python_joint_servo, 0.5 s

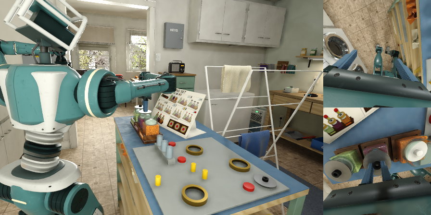R joints 95 38 -93 81 -86 91 -82, 538 -217 154, 0 0 -100, -82 -58 0, 21. L joints 143 53 -121 120 -57 88 -122, 352 221 288, 0 0 -100, 0 -100 0, 110. Torso joints 423. Base. Camera -549 -591 469, 94 23 -25, 25 -97 3
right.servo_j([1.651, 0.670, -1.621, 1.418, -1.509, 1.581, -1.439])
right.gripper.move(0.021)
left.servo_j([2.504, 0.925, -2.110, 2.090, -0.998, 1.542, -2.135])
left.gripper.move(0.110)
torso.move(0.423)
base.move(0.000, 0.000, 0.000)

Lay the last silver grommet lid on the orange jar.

right.servo_j([1.651, 0.671, -1.620, 1.419, -1.509, 1.581, -1.438])
right.gripper.move(0.042)
